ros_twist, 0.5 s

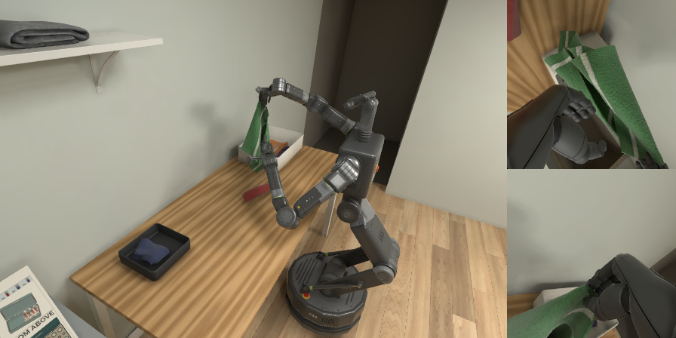R 595 -53 519, 29 -23 -93, 71 -60 37, 1, tips 14 39 124, 21 55 127, 1 55 125, -13 48 121, -28 49 109. L 508 58 359, 41 -72 56, -31 47 83, 46, tips 15 -17 125, 21 -78 125, 4 -78 125, -13 -79 122, -28 -81 109. Base. Camera -145 1441 1052, 40 -77 -50, -87 -48 5

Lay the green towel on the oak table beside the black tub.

right_twist: {linear: {x: -0.020, y: -0.010, z: -0.007}, angular: {x: 0.02, y: 0.02, z: -0.22}}
right_gripper: {position: 0.000}
right_thumb: {thumb_x: 0.000, thumb_y: 0.000, thumb_z: 0.000}
right_index: {index_x: 0.000, index_y: 0.000, index_z: 0.000}
right_middle: {middle_x: 0.000, middle_y: 0.000, middle_z: 0.000}
right_ring: {ring_x: 0.000, ring_y: 0.000, ring_z: 0.000}
right_little: {little_x: 0.000, little_y: 0.000, little_z: 0.000}
left_twist: {linear: {x: -0.015, y: -0.061, z: 0.044}, angular: {x: -0.35, y: 0.34, z: -0.14}}
left_gripper: {position: 0.045}
left_thumb: {thumb_x: 0.000, thumb_y: 0.001, thumb_z: 0.000}
left_index: {index_x: 0.000, index_y: 0.002, index_z: 0.000}
left_middle: {middle_x: 0.000, middle_y: 0.000, middle_z: 0.000}
left_ring: {ring_x: 0.000, ring_y: 0.002, ring_z: 0.000}
left_little: {little_x: 0.000, little_y: 0.002, little_z: 0.000}
cmd_vel: {linear: {x: 0.000, y: 0.000}, angular: {z: 0.000}}
